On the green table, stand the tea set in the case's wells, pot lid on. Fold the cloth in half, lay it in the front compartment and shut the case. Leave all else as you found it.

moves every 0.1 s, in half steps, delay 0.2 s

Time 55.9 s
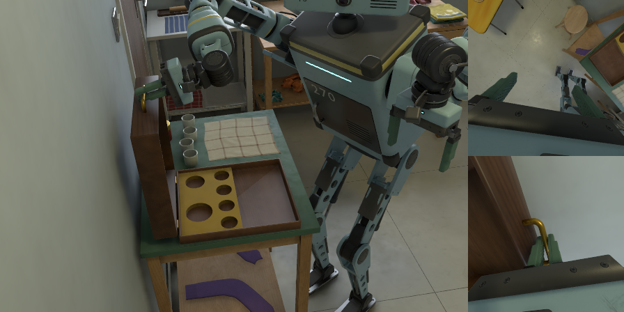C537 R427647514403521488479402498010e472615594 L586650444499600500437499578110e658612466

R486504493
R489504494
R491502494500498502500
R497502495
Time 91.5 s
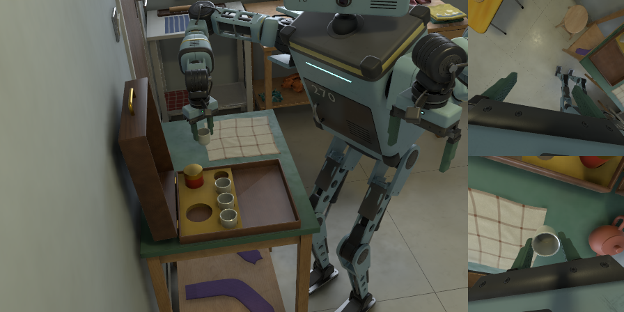C537 R462730580499600501417500444048e460653651 L586650444499600500437500578110e658612466

R541504403500504500500e479490390
R539506406500504500500e487496390
R534512419e494504407
R524514442e499508431
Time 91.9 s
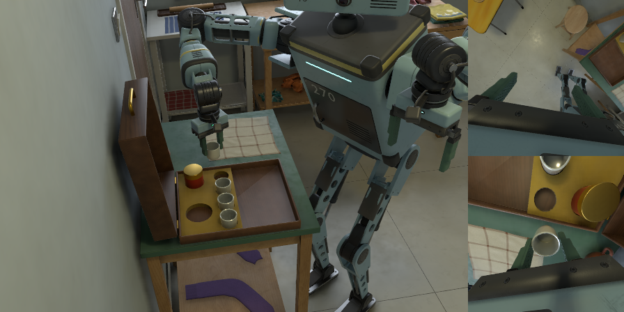C537 R471730558500600500416500446048e455651626 L586650444499600500437500578110e658612466

R514510468
hold
hold
hold
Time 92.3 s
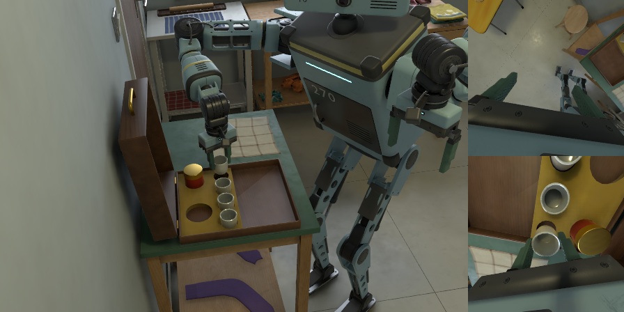C537 R476733547500600500416500446048e455652617 L586650443499600500437499578110e658612466

R498518500
R496536501
R498538500
R498530500
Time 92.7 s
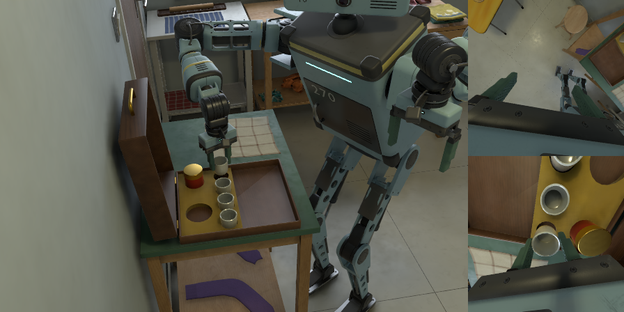C537 R475736547500600500416500446048e455654617 L586650443499600500437499578110e658612466

R500518500
hold
hold
hold
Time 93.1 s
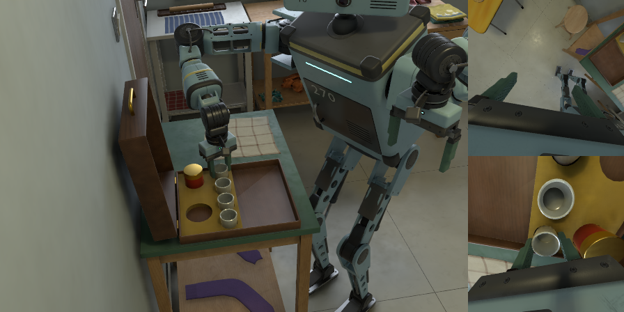C537 R475741547500600500416500446048e455657616 L586650443499600500437499578110e658612466

R498498500500500500513
hold
R500500500
hold
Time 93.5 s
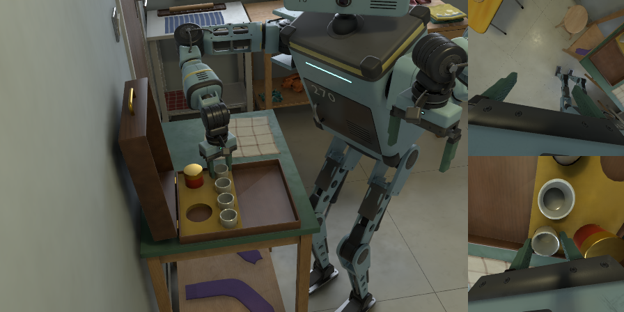C537 R475741548500600500416500446061e455656616 L586650443499600500437499578110e658612466

R500486500
R500460500500498500500
R491436508502492502500e501460516
R476422523503484503500
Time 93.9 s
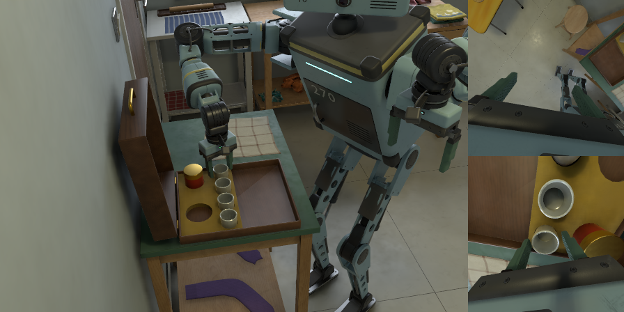C537 R475735548500600500416500445061e455655617 L586650443499600500437499578110e658612466

R459430539505480503500
R442450555505478505500
R432470564505476505500
R428486566505478505500e509494572
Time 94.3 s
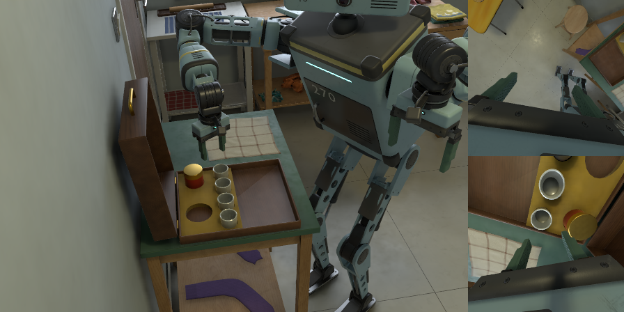C537 R465722557496600503426499433061e456647628 L586650443499600500437499578110e658612466

R426494567505480503500e512498567
R422498564503480503500
R418500558503480505500
R413502551505482505500
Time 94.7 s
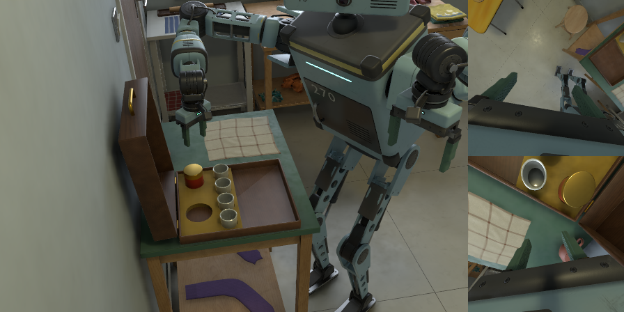C537 R451720570493600504436499423061e458647643 L586650443499600500437499578110e658612466

R409500532505482505537
R404504508505482505500
R414512492503482505500e492496471
R438524489503484503500
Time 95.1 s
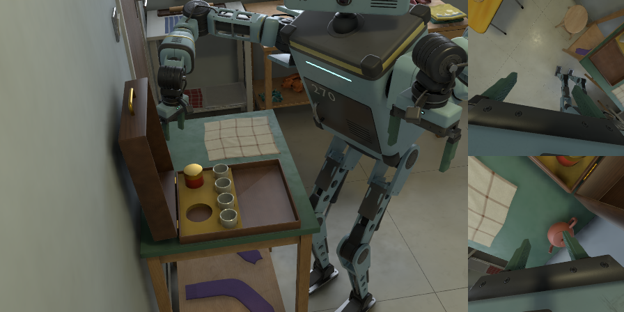C537 R431721578489599507447500415079e459649646 L586650444499600500437499578110e658612466

R466524493503490503500
R487514497500496502500
hold
hold
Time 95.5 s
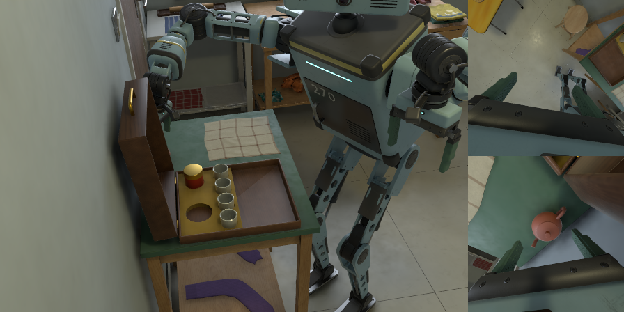C537 R422725577486599508454500411098e458650641 L586650443499600500437499578110e658612466

hold
hold
R498526500
R494552501
R490570502
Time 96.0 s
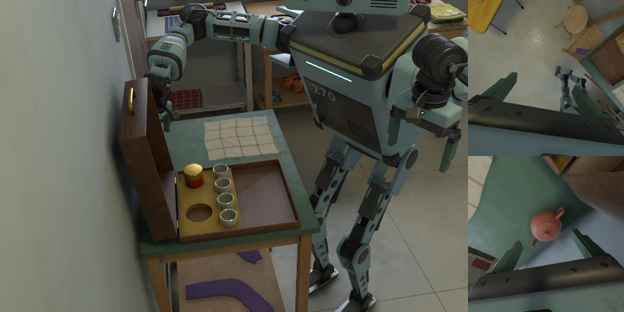C537 R422729577486599507454500411098e458650641 L586650444499600500437499578110e658612466

R488570503
R491558504
R495540503
R498520502
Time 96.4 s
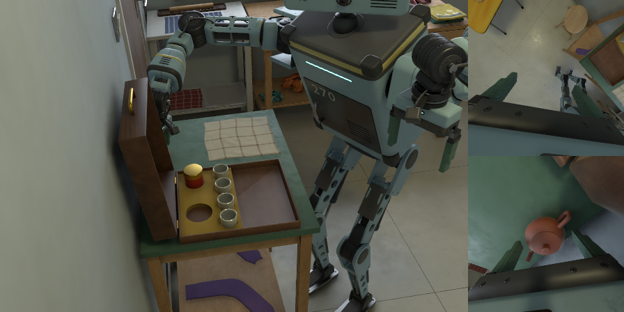C537 R420741577486599507454500411098e457656638 L586650443499600500437499578110e658612466

hold
hold
R500500498500500500476
hold
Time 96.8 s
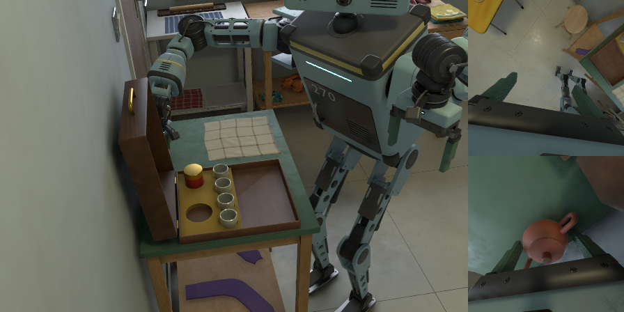C537 R420744578486599507454500411098e456658638 L586650443499600500437499578110e658612466

R500500500
hold
R500494500
R500470500
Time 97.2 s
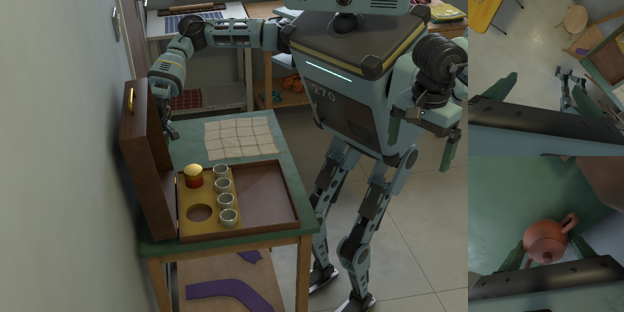C537 R420744577486599507454500411082e456658637 L586650443499600500437499578110e658612466

R504440499e503470514
R518418496
R536412494
R558424492500498500500
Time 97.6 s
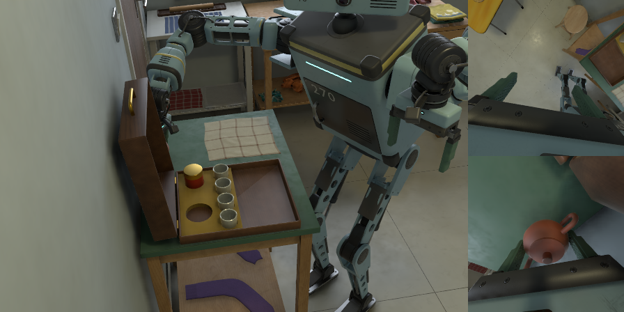C537 R422731577486599507454500411082e457653640 L586650443499600500437499578110e658612466

R581448489
R592476480
R593492466e496488480
R582498446e490486445
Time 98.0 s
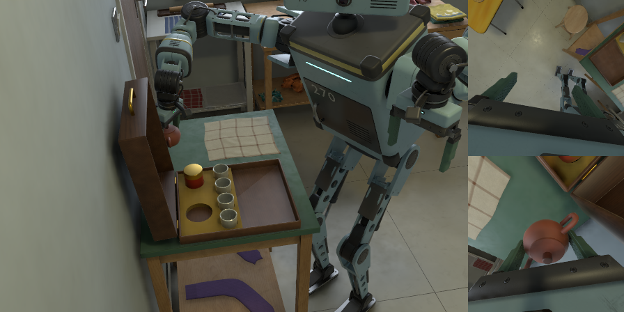C537 R437721574486599507455499411082e459648644 L586650444499600500437499578110e658612466

R568500426502498500500e487484421
R550500410
R537504406
R525496398
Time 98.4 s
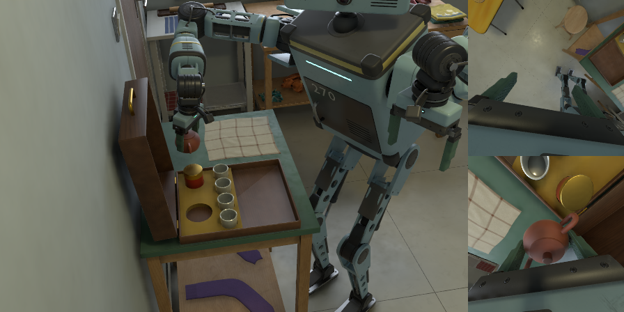C537 R452722559486599508455501411082e456646629 L586651443500600500437499578110e658612466

R519498400
R515500399498498500500
R513502397
R511506397e524508403
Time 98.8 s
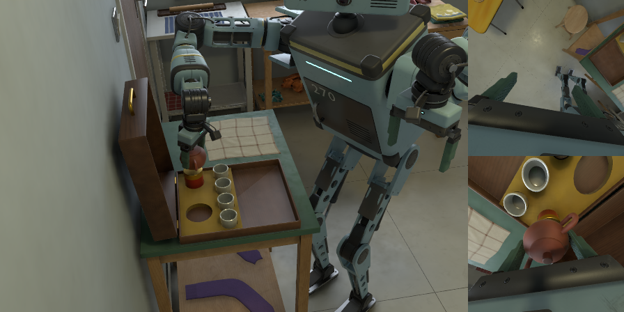C537 R456722534486599507456500410082e457646607 L586650443499600500437500578110e658612466

R511512397e532512399
R510526402
R510538412498498500500
R505550440
